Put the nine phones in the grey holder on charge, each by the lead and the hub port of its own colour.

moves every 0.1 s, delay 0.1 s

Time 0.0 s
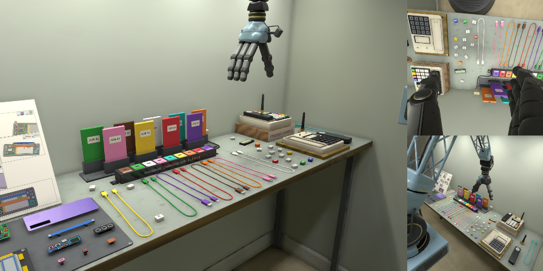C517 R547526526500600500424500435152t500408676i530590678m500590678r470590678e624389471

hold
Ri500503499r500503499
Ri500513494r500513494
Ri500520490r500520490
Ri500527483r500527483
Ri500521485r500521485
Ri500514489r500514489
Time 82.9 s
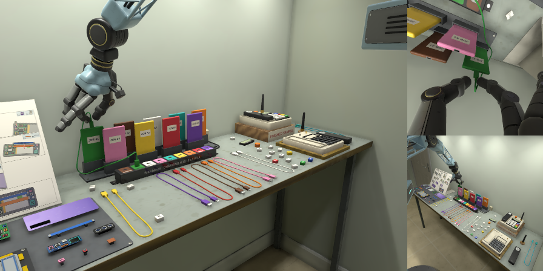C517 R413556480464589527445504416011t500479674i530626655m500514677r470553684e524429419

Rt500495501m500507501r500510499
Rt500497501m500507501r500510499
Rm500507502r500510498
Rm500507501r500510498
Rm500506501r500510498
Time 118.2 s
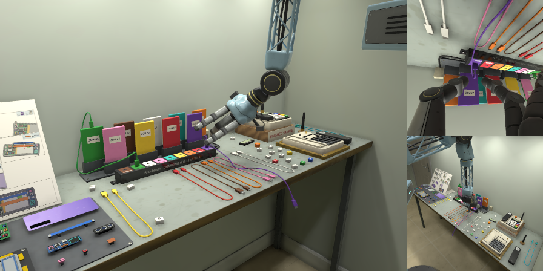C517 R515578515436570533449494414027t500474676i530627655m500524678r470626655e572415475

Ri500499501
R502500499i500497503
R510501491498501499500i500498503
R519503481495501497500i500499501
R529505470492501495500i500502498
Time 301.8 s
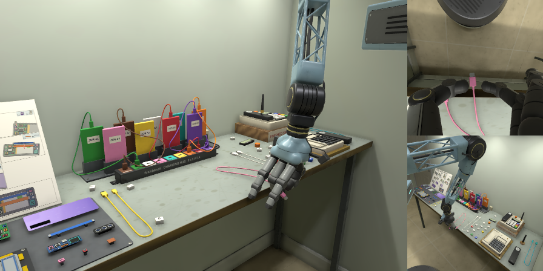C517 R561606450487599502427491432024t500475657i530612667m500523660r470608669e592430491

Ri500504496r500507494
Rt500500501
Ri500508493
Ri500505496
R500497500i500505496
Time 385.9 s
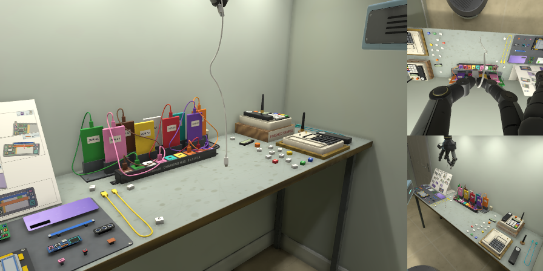C517 R513471457493599508423500436001t500489676i530624657m500513678r470626655e598340395

R526509434495500496500
R526519436496500497500
R525529441496500497500
R519544455
R511556472
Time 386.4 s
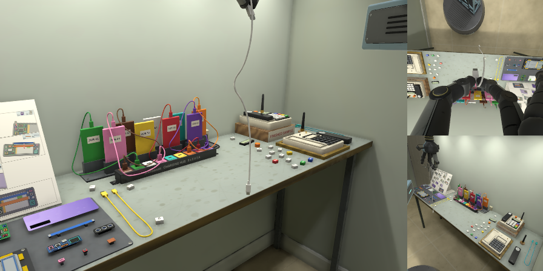C517 R527478424499600502423500436001t500489676i530624657m500513678r470626655e610335386

R498562493500500500500e453515508
R486560509501500501500e443521513
R473553522502500503500e441525517
R464547531504500506500
R457542537506500507500
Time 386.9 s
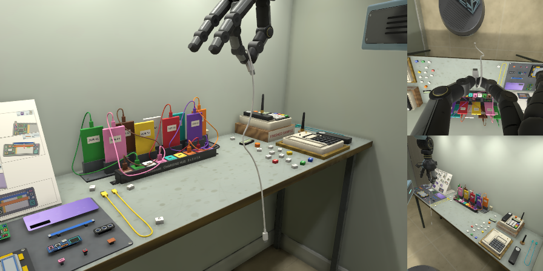C517 R524508421498600503423500436001t500489676i530624657m500513678r470626655e586344391

R455538538507500508500
R454538538507500509500
R455540537508500510500
R457544536509499510500
R458546534509499510500
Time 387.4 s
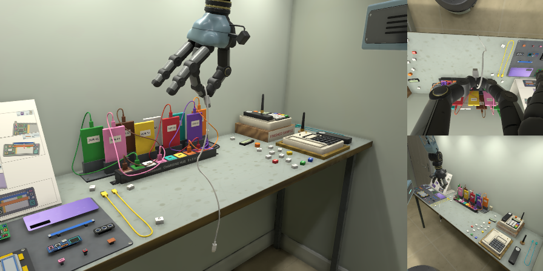C517 R501530440486598513423498436001t500489676i530624657m500513678r470626655e561361401

R460549532508500510500
R461550531508500510500
R462552530507500509500
R463553530506499508500
R465552531505499506500
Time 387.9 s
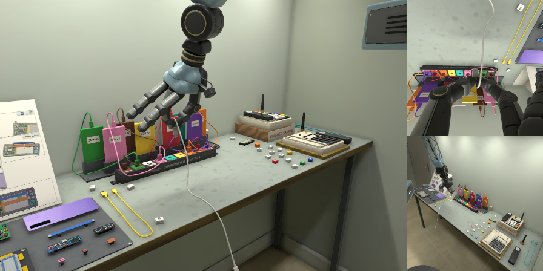C517 R480556456472593526424495436001t500489676i530624657m500513678r470626655e539387407

R468548532504500504500
R471536531
R473524531
R477511529
R482503523
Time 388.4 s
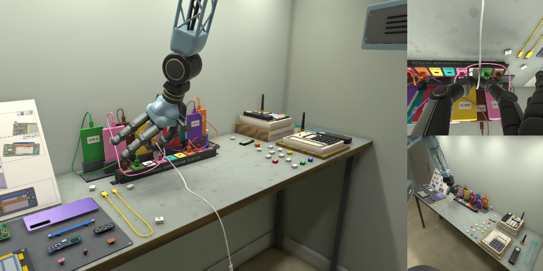C517 R464578472467590530424494435001t500489676i530624657m500513678r470626655e528413416

R488499513
hold
hold
hold
hold
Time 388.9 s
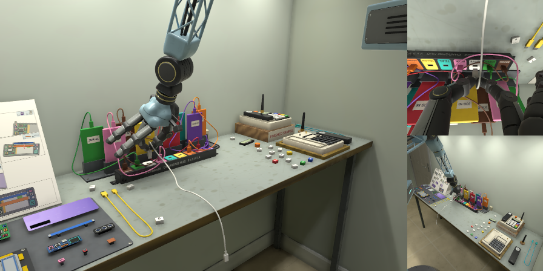C517 R459579478467589530424494435001t500489676i530624657m500513678r470626655e528417420

hold
hold
hold
hold
hold
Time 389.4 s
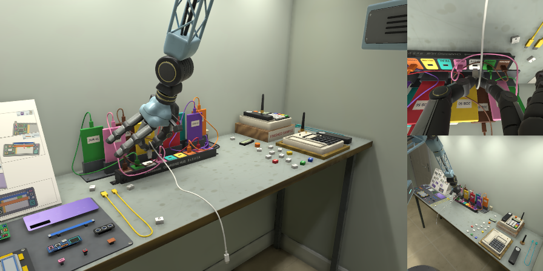C517 R459579478467589530424494435001t500489676i530624657m500513678r470626655e528417420

hold
hold
hold
R500500501
R500503501500499501500
